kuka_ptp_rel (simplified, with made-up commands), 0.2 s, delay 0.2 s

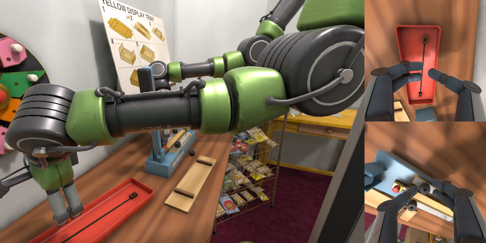R joints -21 26 57 34 -94 71, 544 16 85, 4 -5 -100, 62 -78 7, 28, tips 0 -23 146, 12 22 147, -12 22 147. L joints 25 15 70 36 -57 122, 589 390 78, 6 -2 -100, 93 -35 7, 9, tips 0 14 129, 12 -13 131, -12 -13 131. Torso joints 826. Base. Camera 274 569 382, 31 -88 -35, -94 -34 2

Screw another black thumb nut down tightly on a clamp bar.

R: PTP_REL {A1 -1.75, A2 3.32, A3 -5.78, A4 -10.62, A5 -4.33, A6 -20.20}
R: GRIP(26.4)
R: SET_thumb({thumb_x 0.0, thumb_y 0.3, thumb_z -1.0})
L: GRIP(9.1)
